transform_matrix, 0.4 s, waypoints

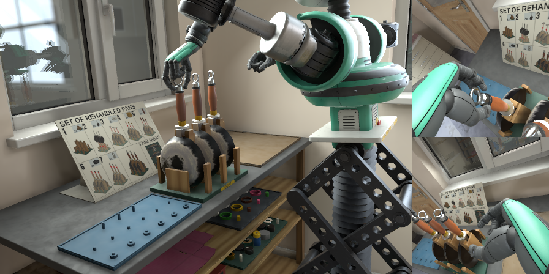R 389 -183 383, 1 88 -47, 100 -2 0, 21, tips 14 22 125, 15 72 126, 6 43 74, -10 40 66, -22 39 59. L 470 201 359, 1 -2 -100, -54 -84 1, 26, tips 15 -26 124, 24 -67 125, 6 -68 125, -10 -41 65, -22 -39 60. Base. Camera -274 1145 490, 55 -80 -25, -83 -56 -6
right matrix: 0.006 1.000 0.015 0.389 0.474 -0.016 0.880 -0.183 0.881 0.002 -0.474 0.383; gripper: 0.021; thumb: 0.014 0.022 0.125; index: 0.015 0.072 0.126; middle: 0.006 0.043 0.074; ring: -0.010 0.040 0.066; little: -0.022 0.039 0.059
left matrix: 0.839 -0.544 0.005 0.470 -0.544 -0.839 -0.020 0.201 0.015 0.014 -1.000 0.359; gripper: 0.026; thumb: 0.015 -0.026 0.124; index: 0.024 -0.067 0.125; middle: 0.006 -0.068 0.125; ring: -0.010 -0.041 0.065; little: -0.022 -0.039 0.060
base: 0.000 0.000 0.000

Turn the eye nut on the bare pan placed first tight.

right matrix: 0.006 1.000 0.015 0.389 0.474 -0.016 0.881 -0.183 0.881 0.002 -0.474 0.383; little: -0.021 0.040 0.059
left matrix: 0.955 0.298 -0.003 0.470 0.298 -0.955 -0.006 0.200 -0.005 0.005 -1.000 0.360; thumb: 0.016 -0.027 0.124; middle: 0.006 -0.067 0.125; ring: -0.010 -0.040 0.066
